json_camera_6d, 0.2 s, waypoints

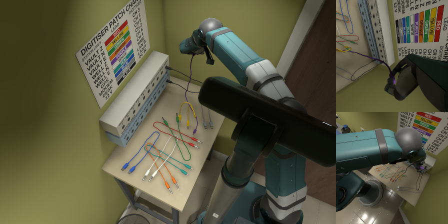R 113 -241 1003, 41 4 91, -91 -9 41, 2, tips 18 35 106, 18 57 108, 7 45 62. Base. Camera 2004, -4 -57 -82
{"arm": {"position": [0.113, -0.241, 1.003], "rotation": [-0.093, 0.996, 0.002, -0.909, -0.086, 0.409], "gripper": 0.002, "thumb": [0.018, 0.035, 0.106], "index": [0.018, 0.057, 0.108], "middle": [0.007, 0.045, 0.062]}, "base": [0.000, 0.000, 0.000]}

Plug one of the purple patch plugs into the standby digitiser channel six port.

{"arm": {"position": [0.107, -0.290, 0.986], "rotation": [-0.282, 0.955, -0.089, -0.864, -0.212, 0.458], "gripper": 0.000, "thumb": [0.019, 0.051, 0.098], "index": [0.022, 0.041, 0.098], "middle": [0.007, 0.045, 0.063]}, "base": [0.000, 0.000, 0.000]}
